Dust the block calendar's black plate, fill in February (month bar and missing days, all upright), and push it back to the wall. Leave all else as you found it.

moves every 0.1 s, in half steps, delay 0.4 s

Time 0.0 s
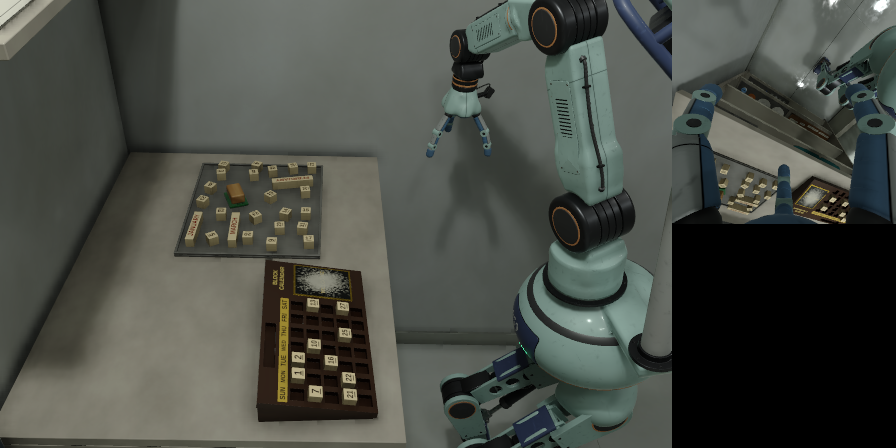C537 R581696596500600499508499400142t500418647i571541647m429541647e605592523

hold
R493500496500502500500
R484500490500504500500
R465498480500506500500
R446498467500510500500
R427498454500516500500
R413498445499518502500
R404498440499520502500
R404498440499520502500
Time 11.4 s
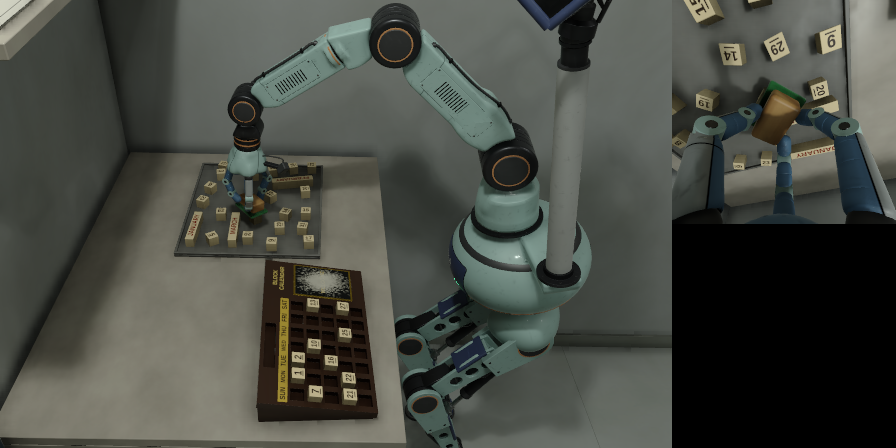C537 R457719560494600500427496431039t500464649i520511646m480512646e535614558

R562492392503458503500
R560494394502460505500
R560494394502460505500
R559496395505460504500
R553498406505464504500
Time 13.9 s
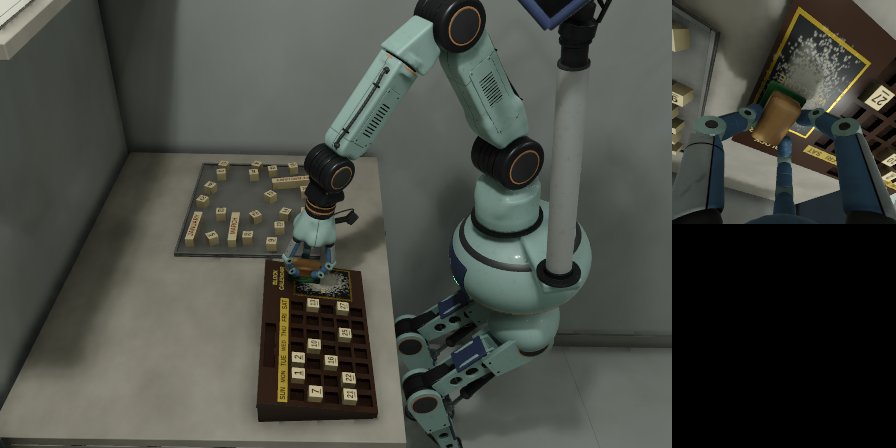C537 R494722507483598498504499400039t500464649i520512646m480512646e557599539

R561516500t500505499
R541512480
R522508461
R506504451
R493502451
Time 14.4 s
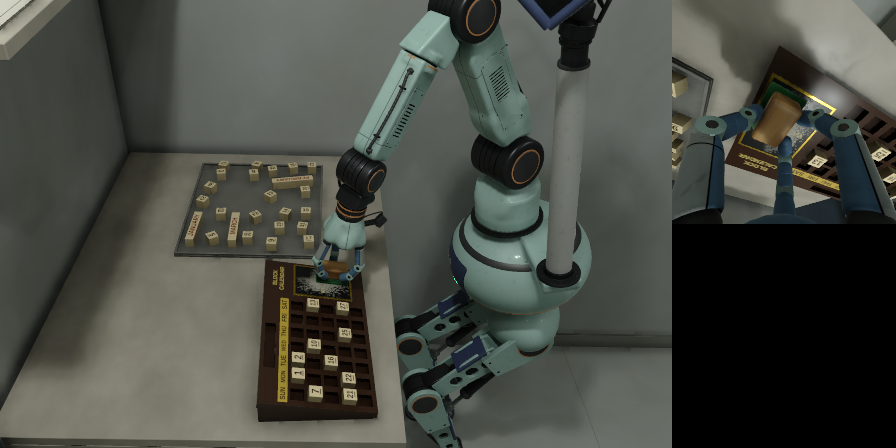C537 R510725508482598499505500400039t500465648i519513647m480513647e563595541

R473500468
R454496486
R438492496
R432492496
R434492496
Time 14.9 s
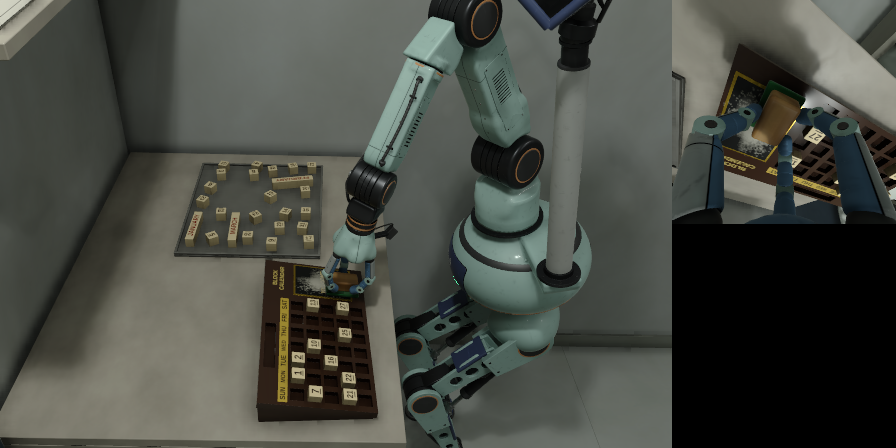C537 R512726498483599499505500400039t500464649i521511647m481513647e563596537

R441494501
R459496520
R478500539
R494502549
R505506548
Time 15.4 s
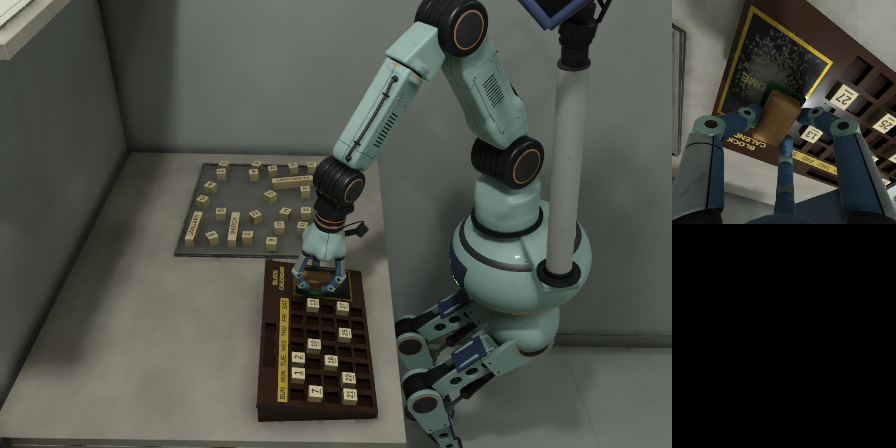C537 R497723497483599499504500400039t500464648i521511648m482513646e557600535

R523508531
R544512513
R559514505
R568516504
R567516502
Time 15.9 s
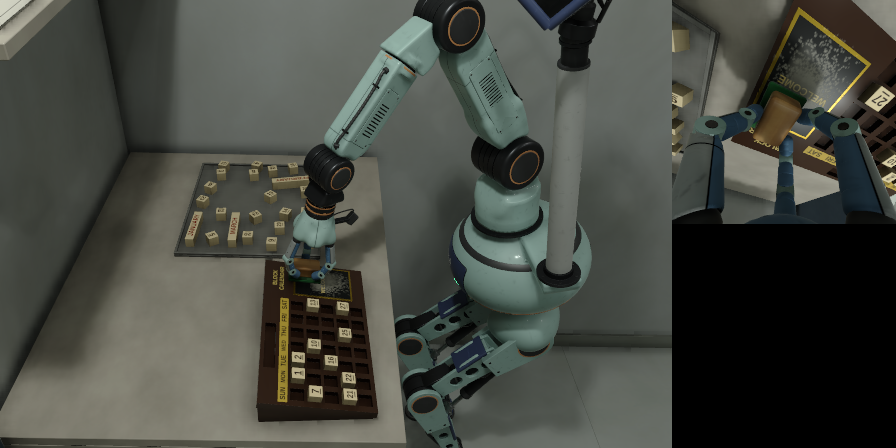C537 R494723507483599498504499400039t500465648i521512647m481514647e556599539

R560514497
R541510480
R522508461
R506504451
R493502453
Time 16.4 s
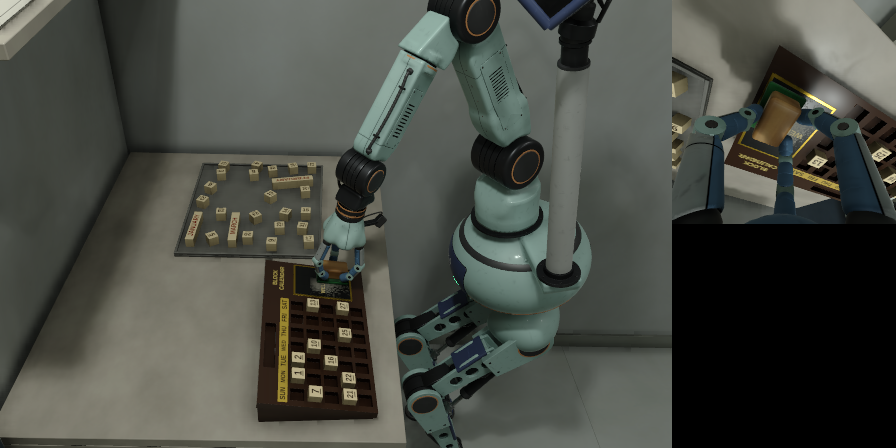C537 R509725508482598499505500400039t500465648i520512647m481514647e563595541

R472498469
R454494486
R441492495
R434492496
R434492496
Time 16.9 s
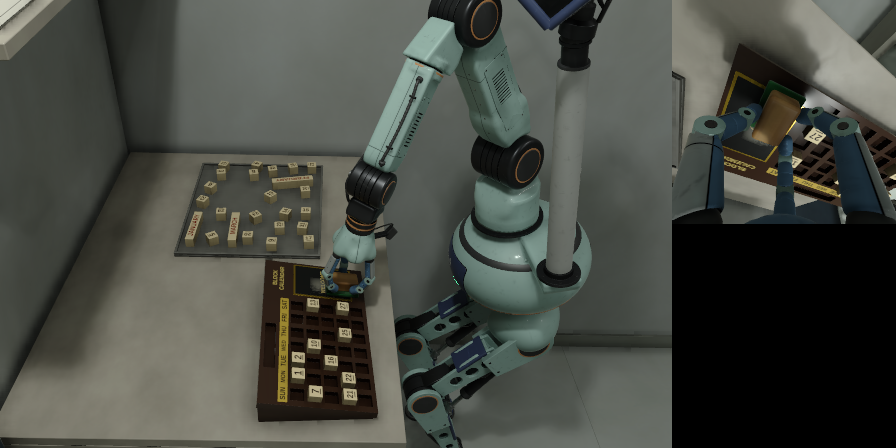C537 R512726498483599499504500400039t500464649i521511647m482513646e563596537

R439492500
R457496519
R478500539
R496502549
R502504549
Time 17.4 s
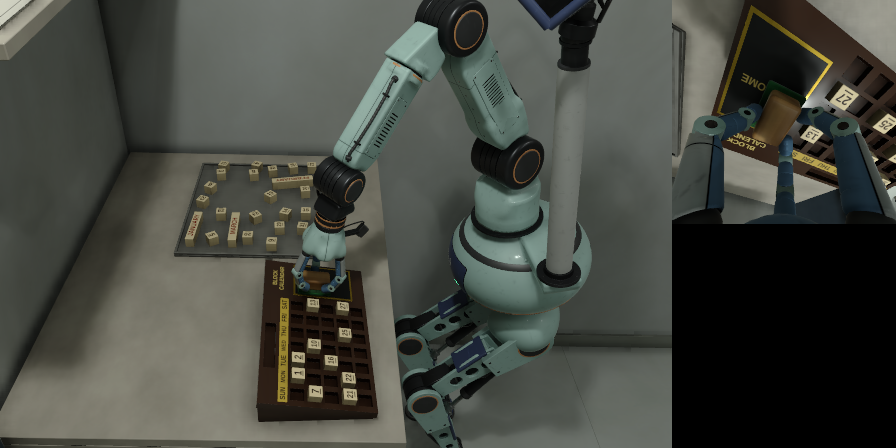C537 R497723497483599499504500400039t500464649i521511648m482513646e557600535

R502504530
hold
hold
hold
R499494502
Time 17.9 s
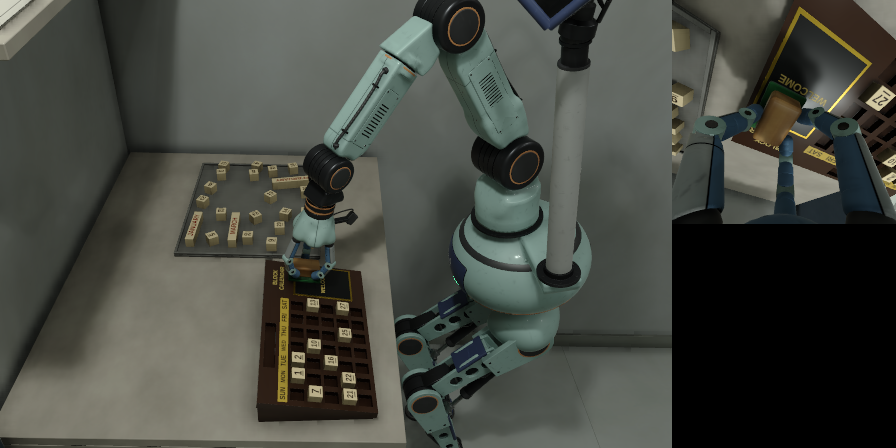C537 R493723507483599498504499400039t500465648i521512648m482514647e556599539

R499484504
R497476509
R492472516
R485468533
R477464549
R470456564
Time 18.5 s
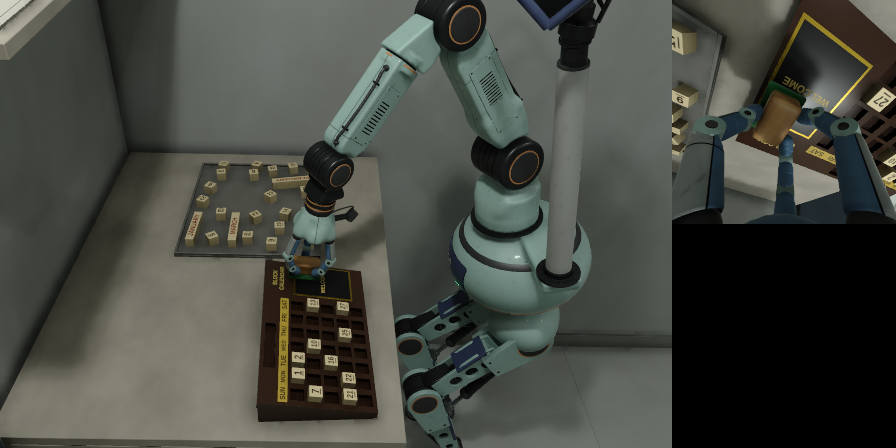C537 R493721507483599499505499400039t500465649i521512648m481514647e557598540

R466454569
R467458565
R475466555
R483474538
R488484523
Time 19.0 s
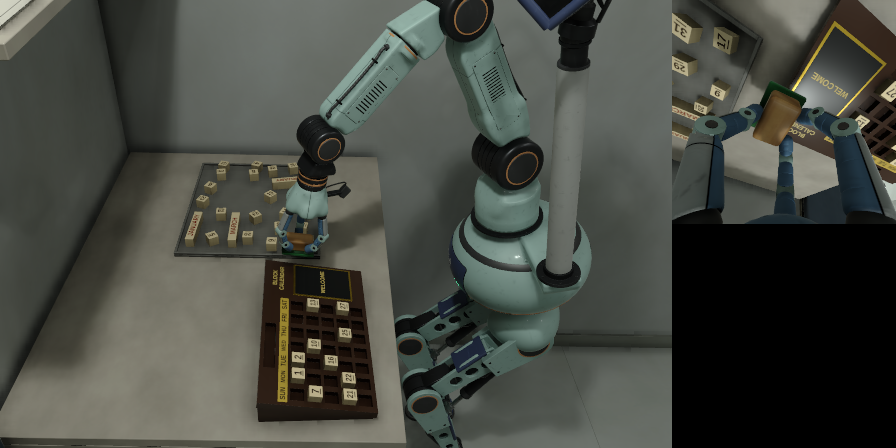C537 R488712518483599498505499400039t500464649i521512648m481514647e561595546

R494494511
R499500504502500501500
hold
hold
R493500508498506499500
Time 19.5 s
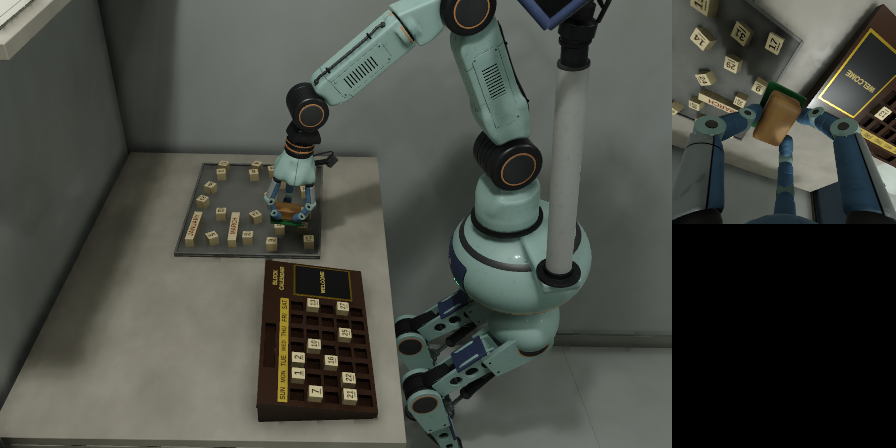C537 R481703531483599498505499400039t500464649i521512648m481514647e563594550

R484502522499514497500
R471508541497524497500
R460514556495534496500
R449520576494546494500
R441524586494552492500
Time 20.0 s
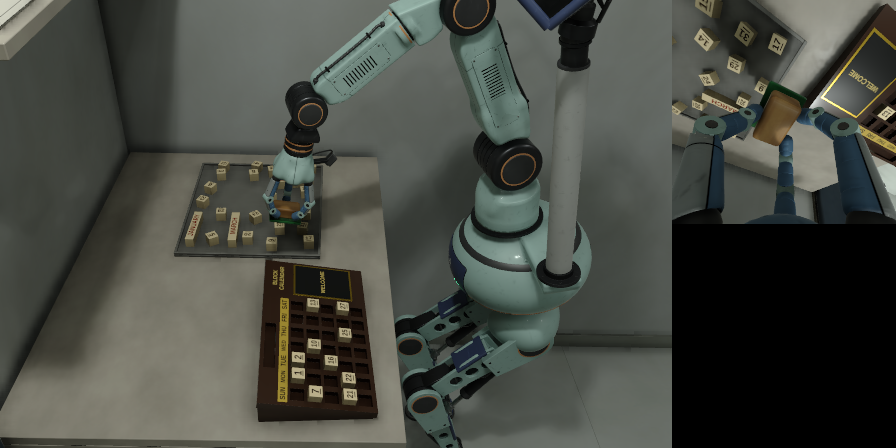C537 R481703532483599499503499400039t500464649i521512648m481514647e563594550

R436528590494554492500
R436530588496556494500
R437532591496556494500
R437532591496556492500
R437534591498556493500
